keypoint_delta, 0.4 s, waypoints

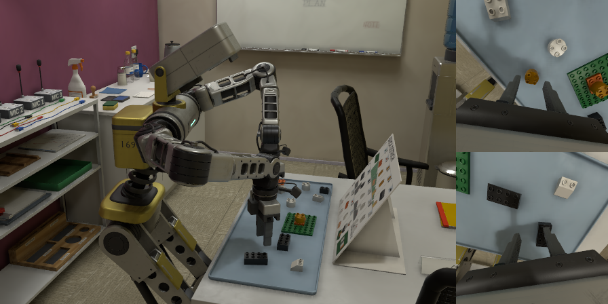R 104 675 1235, 0 100 0, 28 0 -96, 46. L 142 688 1557, 0 100 0, 51 0 -86, 47. Base. Camera 742, 0 33 94, 100 -1 0

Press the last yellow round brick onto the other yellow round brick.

R480510470520499504479500498 L500500500 B500500500
